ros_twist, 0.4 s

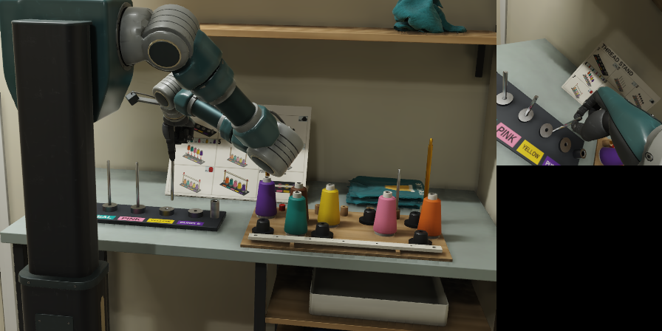R 480 -63 180, 7 2 -100, 99 10 7, 0, tips 15 36 124, 16 54 126, 6 44 63, -10 42 57, -22 42 51. Base. Camera -1160 -483 602, 96 13 -26, 14 -99 2

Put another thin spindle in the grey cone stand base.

twist: {linear: {x: -0.009, y: 0.038, z: -0.031}, angular: {x: 0.00, y: 0.00, z: 0.02}}
gripper: {position: 0.001}
thumb: {thumb_x: 0.000, thumb_y: 0.000, thumb_z: 0.000}
index: {index_x: 0.000, index_y: 0.000, index_z: 0.000}
middle: {middle_x: 0.000, middle_y: 0.000, middle_z: 0.000}
ring: {ring_x: 0.000, ring_y: 0.000, ring_z: 0.000}
little: {little_x: 0.000, little_y: 0.000, little_z: 0.000}
cmd_vel: {linear: {x: 0.000, y: 0.000}, angular: {z: 0.000}}
